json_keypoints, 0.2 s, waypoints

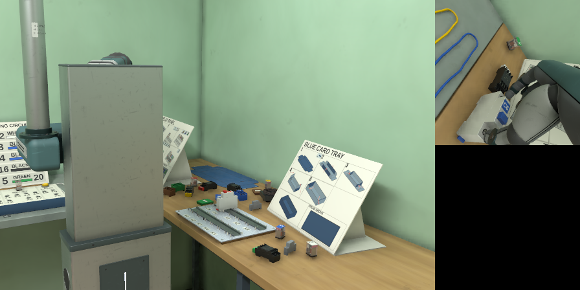R 673 -357 69, -4 -29 -96, 99 -16 0, 37, tips 15 11 124, 15 83 125, 7 43 74. Base. Camera -1184 358 556, 84 -51 -19, -52 -85 2
{"arm": {"points": [677.7, -322.2, 183.9, 644.3, -352.0, 69.0, 700.9, -361.1, 69.2], "thumb": [15.0, 10.7, 124.4], "index": [15.4, 82.8, 125.5], "middle": [6.6, 43.4, 73.7]}, "base": [0.0, 0.0, 0.000]}

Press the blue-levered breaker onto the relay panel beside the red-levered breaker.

{"arm": {"points": [678.0, -321.9, 184.2, 647.1, -351.9, 69.2, 699.1, -360.2, 69.4], "thumb": [15.0, 15.7, 124.4], "index": [15.4, 77.8, 125.5], "middle": [6.6, 43.4, 73.8]}, "base": [-1.0, 0.0, 0.000]}
